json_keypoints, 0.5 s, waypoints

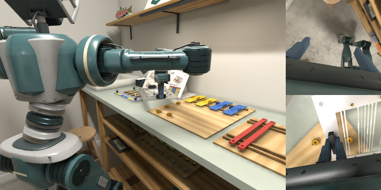R 324 -380 92, -2 -1 -100, 91 41 -2, 12. L 365 369 235, 0 0 -100, 0 -100 0, 110. Base. Camera -458 -530 327, 92 29 -28, 29 -96 -3
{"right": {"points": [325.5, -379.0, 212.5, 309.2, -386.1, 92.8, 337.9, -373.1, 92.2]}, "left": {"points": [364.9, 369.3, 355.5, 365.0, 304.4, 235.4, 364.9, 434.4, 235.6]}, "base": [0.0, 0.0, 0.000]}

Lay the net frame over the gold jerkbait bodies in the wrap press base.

{"right": {"points": [483.8, -264.5, 213.0, 474.7, -273.8, 93.0, 493.3, -255.7, 93.0]}, "left": {"points": [364.6, 369.7, 355.5, 364.7, 304.7, 235.5, 364.6, 434.7, 235.5]}}
